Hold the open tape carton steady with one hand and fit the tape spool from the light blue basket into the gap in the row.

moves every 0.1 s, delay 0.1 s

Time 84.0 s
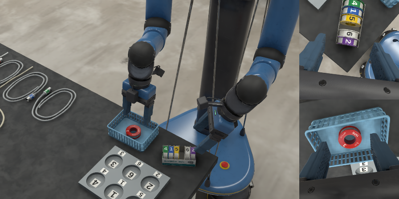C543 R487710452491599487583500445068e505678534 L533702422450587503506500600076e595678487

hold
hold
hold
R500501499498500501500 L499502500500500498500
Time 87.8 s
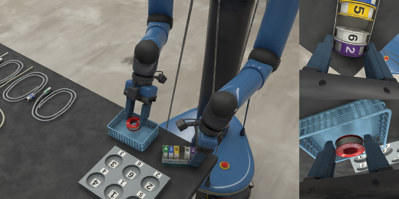C543 R487710449486591460579486440049e507680548 L531721422474597502506500600052e591677486

R508479496501507482500
R510486493502507483500
R513493490503507483500
R515497488504507483500
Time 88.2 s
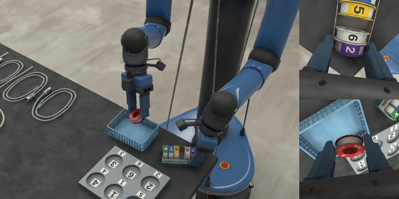C543 R491701447509592463564466431049e504678538 L531721422474597502506500600052e591677486

R517499486504507483500
R518499486504507483500
R518499486505507483500
R518499485506507483500
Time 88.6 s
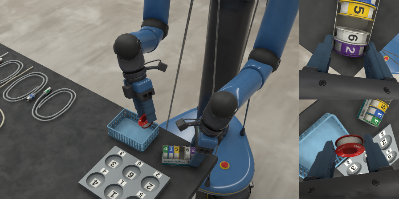C543 R498700441529590467545457422049e502676531 L531721422474597502506500600052e591677486

R518498485507507483500
R518498485507507484500
R517498486508506484500
R517498486508506484500
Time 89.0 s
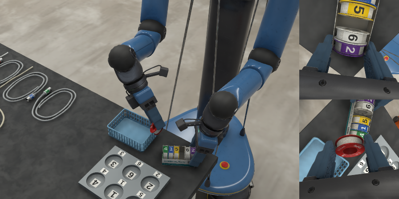C543 R507700434548584473525458413049e499673522 L531721422474597502506500600052e591677486

R517498485509506485500
R518498486509505485500
R518498486510505485500
R516499487511505485500
